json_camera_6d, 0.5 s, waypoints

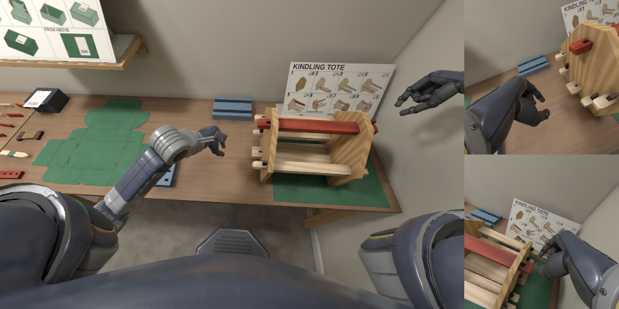R 466 -130 459, -34 45 83, 7 -87 50, 7, tips 15 31 125, 15 62 125, 6 44 74, -10 40 66, -21 39 59. L -34 -19 587, 38 50 78, -8 86 -50, 8, tips 15 -30 124, 15 -63 126, 7 -43 74, -10 -41 66, -22 -39 60. Base. Head 4 60. Camera 1533, 0 -50 -87
{"right": {"position": [0.466, -0.130, 0.459], "rotation": [-0.937, -0.228, -0.266, 0.070, -0.866, 0.496], "gripper": 0.007, "thumb": [0.015, 0.031, 0.125], "index": [0.015, 0.062, 0.125], "middle": [0.006, 0.044, 0.074], "ring": [-0.010, 0.040, 0.066], "little": [-0.021, 0.039, 0.059]}, "left": {"position": [-0.034, -0.019, 0.587], "rotation": [0.923, -0.125, -0.363, -0.082, 0.860, -0.504], "gripper": 0.008, "thumb": [0.015, -0.030, 0.124], "index": [0.015, -0.063, 0.126], "middle": [0.007, -0.043, 0.074], "ring": [-0.010, -0.041, 0.066], "little": [-0.022, -0.039, 0.060]}, "base": [0.000, 0.000, 0.000], "head": [0.061, 1.048]}

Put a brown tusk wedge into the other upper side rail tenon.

{"right": {"position": [0.466, -0.129, 0.459], "rotation": [-0.937, -0.228, -0.265, 0.070, -0.865, 0.496], "gripper": 0.007, "thumb": [0.015, 0.032, 0.125], "index": [0.015, 0.063, 0.125], "middle": [0.006, 0.044, 0.074], "ring": [-0.010, 0.040, 0.066], "little": [-0.021, 0.039, 0.059]}, "left": {"position": [-0.205, -0.058, 0.665], "rotation": [0.925, -0.138, -0.353, -0.060, 0.865, -0.498], "gripper": 0.008, "thumb": [0.015, -0.030, 0.124], "index": [0.015, -0.063, 0.126], "middle": [0.007, -0.043, 0.074], "ring": [-0.010, -0.041, 0.065], "little": [-0.021, -0.039, 0.060]}, "base": [0.000, 0.000, 0.000], "head": [0.058, 1.047]}
